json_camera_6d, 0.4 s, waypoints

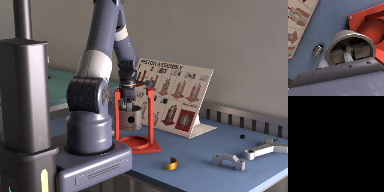R -66 79 1870, 0 97 25, 19 25 -95, 39. Base. Camera 624, 0 -97 -25
{"arm": {"position": [-0.066, 0.079, 1.870], "rotation": [0.981, -0.047, 0.189, 0.194, 0.246, -0.950], "gripper": 0.039}, "base": [0.000, 0.000, 0.000]}

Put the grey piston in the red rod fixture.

{"arm": {"position": [-0.049, 0.104, 1.802], "rotation": [0.981, -0.053, 0.187, 0.194, 0.237, -0.952], "gripper": 0.029}, "base": [0.000, 0.000, 0.000]}
